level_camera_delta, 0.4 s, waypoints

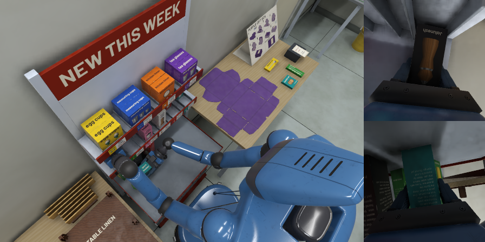R -132 1402 415, -63 44 -64, 72 0 -70, 67. L -312 1098 433, -67 44 60, -67 0 -74, 60. Base. Camera 2160, 6 87 48, 100 -7 0

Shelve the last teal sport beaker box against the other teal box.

R500500500500500500490 L497513504500500500497 B500500500
